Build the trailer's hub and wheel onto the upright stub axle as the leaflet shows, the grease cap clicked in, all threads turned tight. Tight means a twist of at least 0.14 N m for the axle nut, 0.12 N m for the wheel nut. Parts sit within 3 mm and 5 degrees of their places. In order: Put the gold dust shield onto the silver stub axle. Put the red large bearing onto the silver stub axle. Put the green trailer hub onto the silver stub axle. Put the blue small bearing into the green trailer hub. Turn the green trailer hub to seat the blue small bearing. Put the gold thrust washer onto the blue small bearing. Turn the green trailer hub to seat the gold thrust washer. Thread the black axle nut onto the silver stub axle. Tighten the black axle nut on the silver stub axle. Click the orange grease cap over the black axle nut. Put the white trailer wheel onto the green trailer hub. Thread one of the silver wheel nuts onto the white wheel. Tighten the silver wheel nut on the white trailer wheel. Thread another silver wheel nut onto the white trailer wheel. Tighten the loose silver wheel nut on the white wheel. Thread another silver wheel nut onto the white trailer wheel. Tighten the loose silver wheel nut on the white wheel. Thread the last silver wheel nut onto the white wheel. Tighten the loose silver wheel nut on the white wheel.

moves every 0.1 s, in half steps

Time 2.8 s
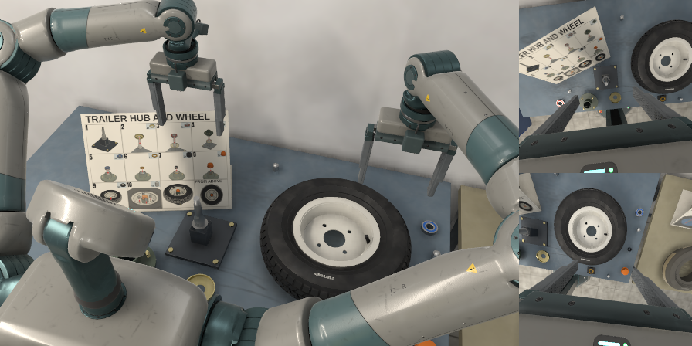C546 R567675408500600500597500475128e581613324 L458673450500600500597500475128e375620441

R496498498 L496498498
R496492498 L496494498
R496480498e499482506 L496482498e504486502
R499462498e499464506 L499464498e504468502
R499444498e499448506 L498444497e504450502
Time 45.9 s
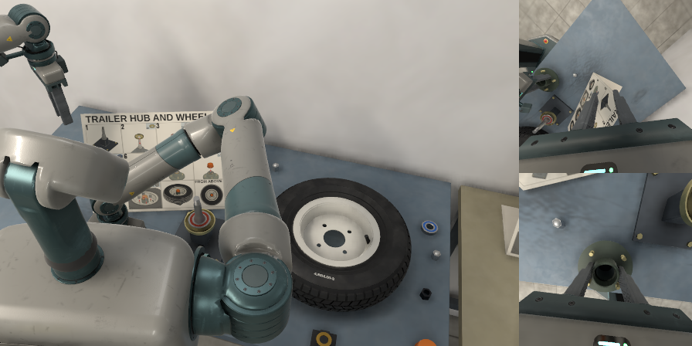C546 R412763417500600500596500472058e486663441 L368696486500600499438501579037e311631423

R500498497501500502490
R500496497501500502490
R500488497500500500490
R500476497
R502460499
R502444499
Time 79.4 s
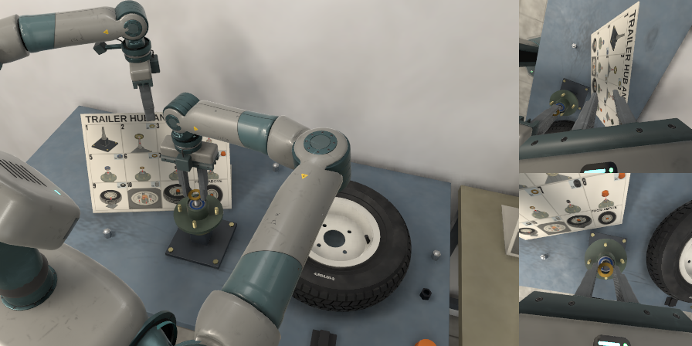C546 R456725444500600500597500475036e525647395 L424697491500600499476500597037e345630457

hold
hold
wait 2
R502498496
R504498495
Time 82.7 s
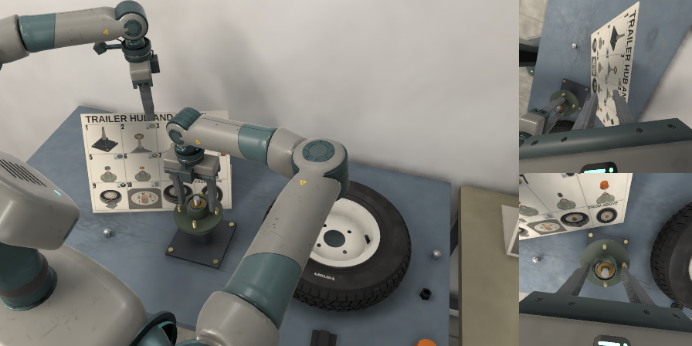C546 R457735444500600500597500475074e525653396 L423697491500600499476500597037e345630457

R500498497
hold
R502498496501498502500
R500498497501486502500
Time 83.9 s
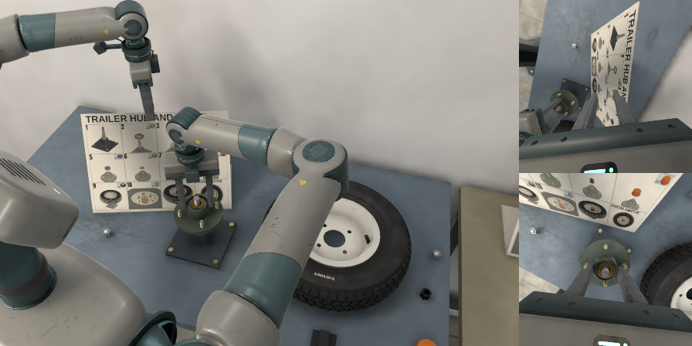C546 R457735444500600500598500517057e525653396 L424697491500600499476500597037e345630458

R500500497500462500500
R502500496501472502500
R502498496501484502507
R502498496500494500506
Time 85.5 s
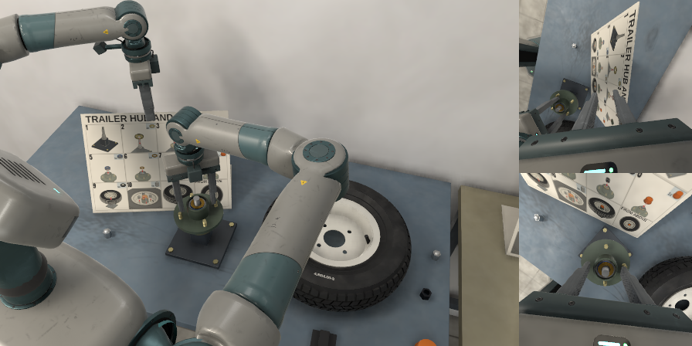C546 R457734444500600500595500532073e525653396 L423697491500600499476500597037e345630458

R517432492500510500500
R541432484500520500497
R575438476500530500500e560458460
R605452467500538500500
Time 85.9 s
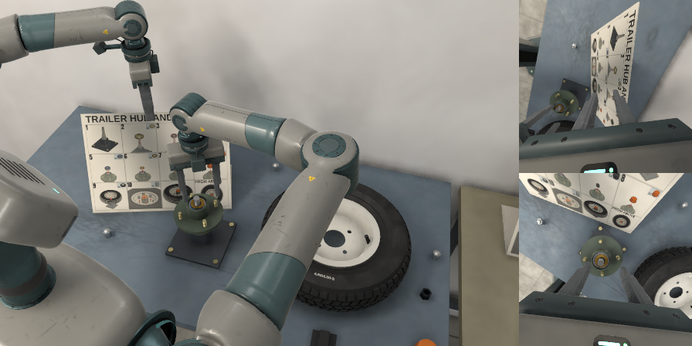C546 R460724443500600500597500526070e530646392 L423697491500600499476501597037e345630458

R625464464500544500500
R634474459500546500497
R638482457500546500500
R636490455500546500500
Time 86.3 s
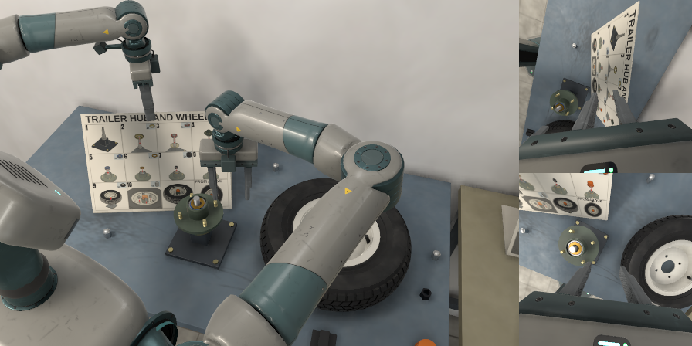C546 R483718437500600501600500498067e547642380 L424697491500600499476500597037e345630457

R638494457500546500500e587496413
R638498457497546500496
R638500457497546500500
R638504457499546498500
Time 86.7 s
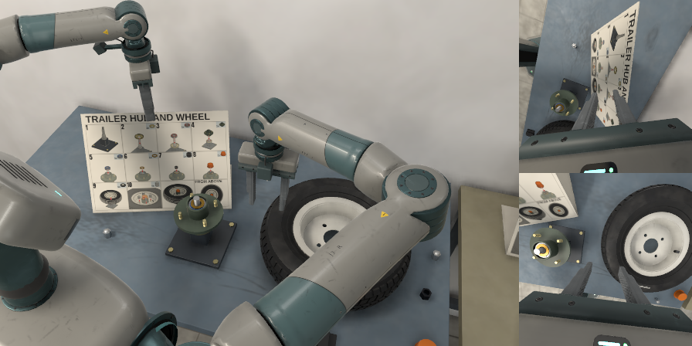C546 R505718430500600500596500473063e561642366 L423697491500600499476500597037e345630457

R640506457500548500500
R639510456500548500497e557510412
R638512457500548500500
R636514458499546498500
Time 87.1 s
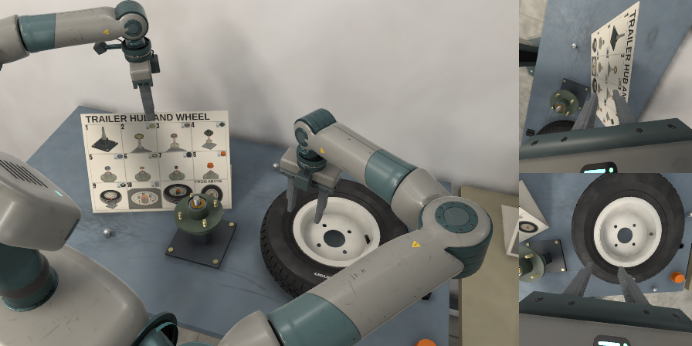C546 R528719423499600500585501448060e571644350 L424697491500600499476500597037e345630457

R636514458500546497500
R636518458499546498496
R636520458500546500500e530516427
R636524458500546500500
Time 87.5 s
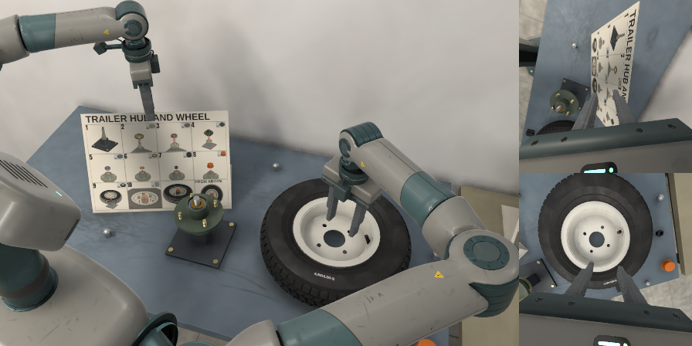C546 R550722417499600500569500427056e577646336 L424697491500600499476500597037e345630457

R636528458502546499500
R634530459500548497496
R633536458500548497500
R630540460499548498500
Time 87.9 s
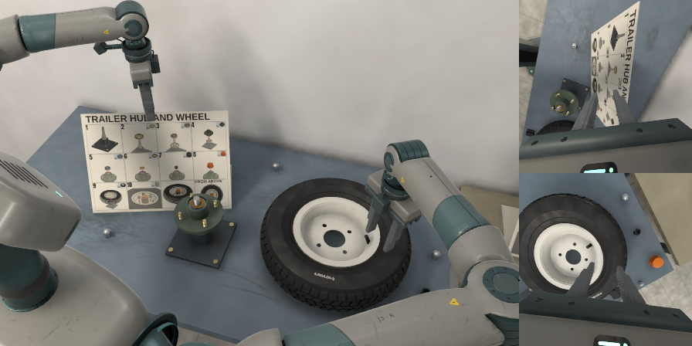C546 R572728411499600500547500412052e581650326 L424697491500600500476500597037e345630457

R628546461499546498500e508524474
R626554461499546498496e506528481
R620564463500546497500e504530485
R609578466502546499500e502536496
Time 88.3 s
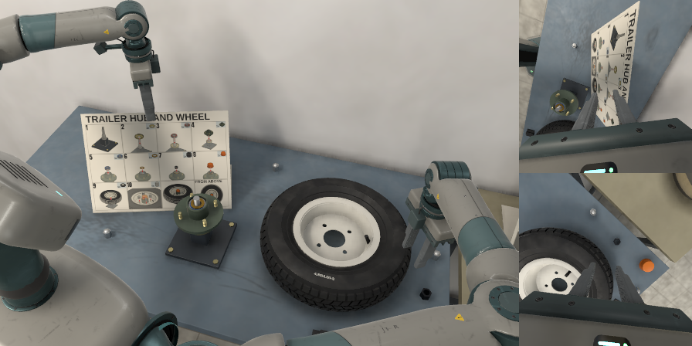C546 R591735405499600499526500403048e582654321 L424697491500600500476500597037e345630457

R593594471502546499500e500546507 Le507502502
R569598478502542499500
R542596486500534497500
R518584494500524497497
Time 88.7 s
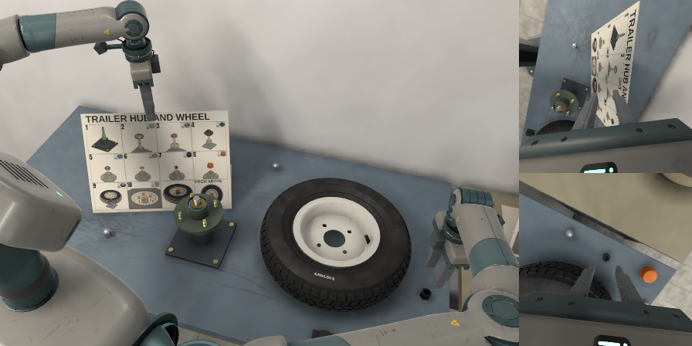C546 R606750401499600500501500400048e582661322 L424696491500600500476500597037e345630457

R506574498
R499554498
R499532498
hold
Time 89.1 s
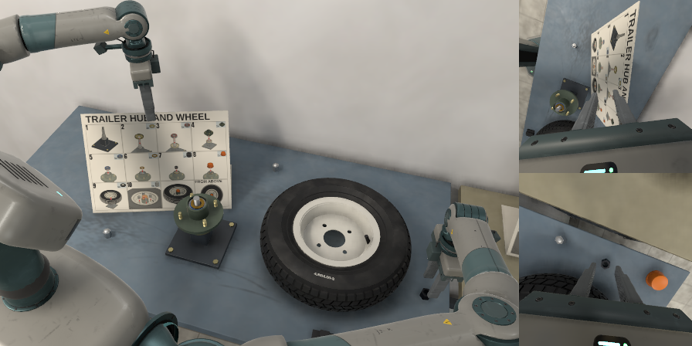C546 R607762400500600500493500400045e582666324 L424697491500600500476500597037e345630457

hold
hold
hold
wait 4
R494496499
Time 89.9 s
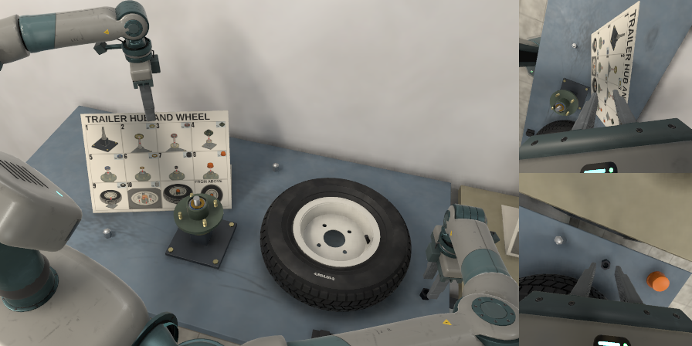C546 R607763400500600500493500400045e582667324 L424697491500600500476500597037e345630457

hold
R494496499
hold
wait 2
R499510498500504500500
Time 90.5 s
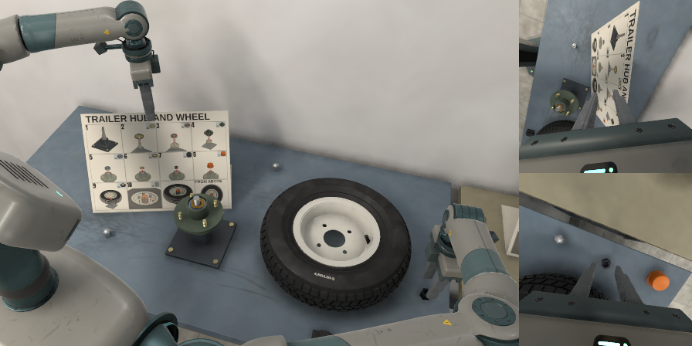C546 R607763400500600500493500400045e582667323 L424697491500600500476500597037e345630457

R502524499500506500500
R502538499500506500500
R500546497
R499542498
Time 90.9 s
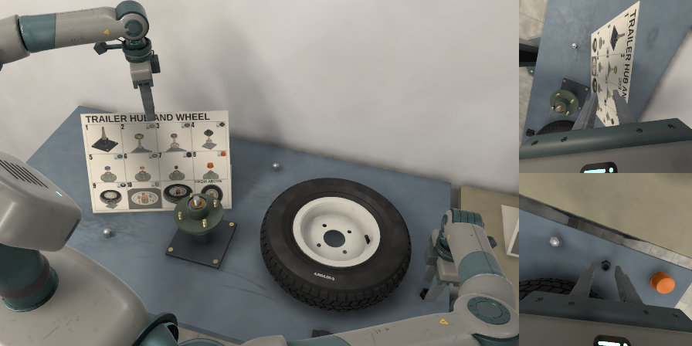C546 R607767400500600500490500400045e581669325 L424697491500600500476500597037e345630457

R499534498
R499518498
R499508498
hold
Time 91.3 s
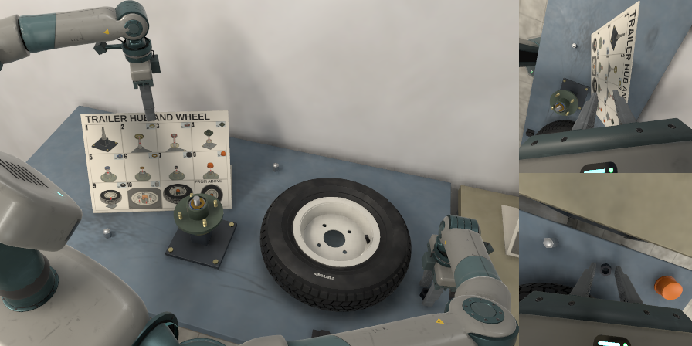C546 R607772400500600500490500401045e581672326 L424697491500600500476500597037e345630457

hold
hold
R499496498500502500460
R499496498500502500460
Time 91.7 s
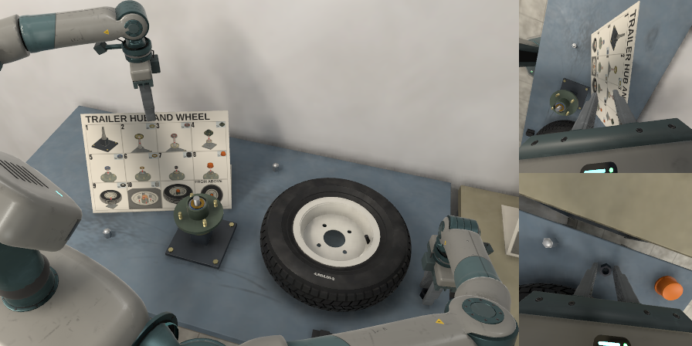C546 R607773400500600500490500401038e581672326 L424697491500600500476500597037e345630457

R499496498500502500462
hold
R497494500
R497478500500498500500
R497454500
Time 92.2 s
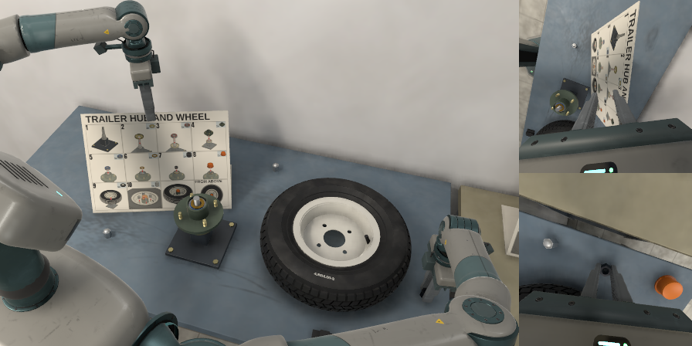C546 R607772400500600500489500401023e581672326 L424697491500600500476500597037e345630457

R493418500502490499500
R484388502500482500500
R469370506500476500500e508434487
R456370511498474501500
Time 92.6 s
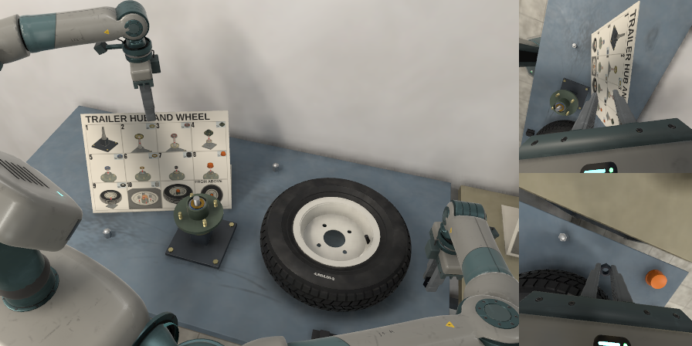C546 R606757401500600501497501400023e582664322 L424696491499600500476500597037e345630457

R448388511498476501500
R442408513498478501500
R432418516500480500500
R418418521500478500500
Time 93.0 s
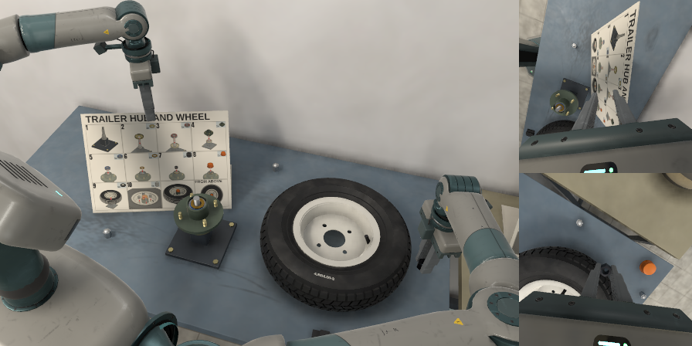C546 R597741403500600500510500400023e583656320 L424697491500600499476500597037e345630458

R400420527500474500500
R387422529498472501500
R377432532498472501500
R371438534498472501500e484464549
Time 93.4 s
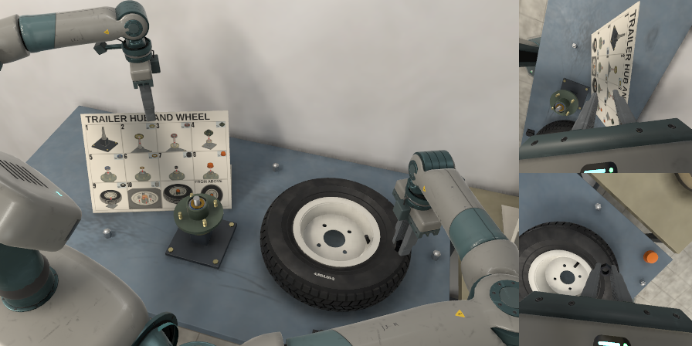C546 R580728408501600500524500403023e582650323 L424697491499600499476500597037e345630457

R366448535498472501500
R365454536500472500500
R362460536501472502500
R362466536501472502500
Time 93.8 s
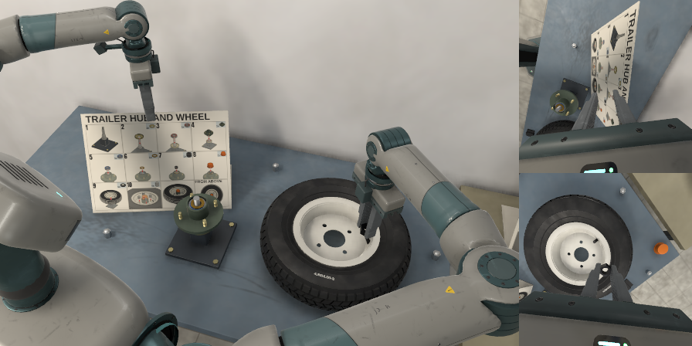C546 R558720415501600500539500408023e579645332 L424697491500600499476500597037e345631457

R362472536500472503500e467478580
R360476537498470501500
R359478538498470501500
R359482538500470500500
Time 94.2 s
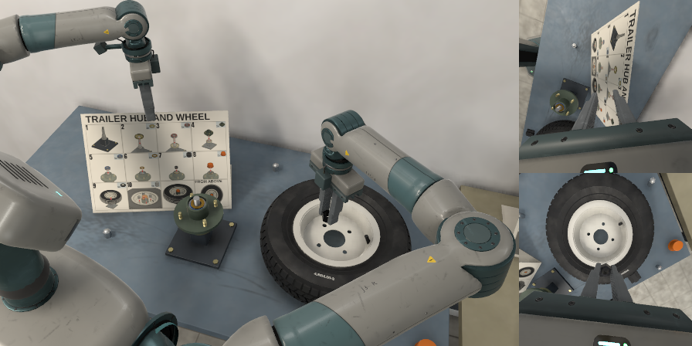C546 R536716421500600500554499416023e573641345 L424697491500600500476500597037e345630457

R360484537501472502500
R360488537501472502500
R360490537501472502500e435488594
R360494537501472502500
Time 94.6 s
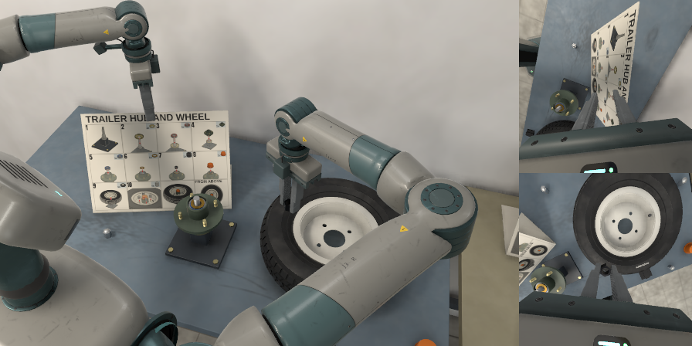C546 R513715428500600500567500426023e564640360 L424697491500600499476500597037e345630457

R360496537501472502500
R358498537501472502500
R360500537500472500500
R360504537500470500500
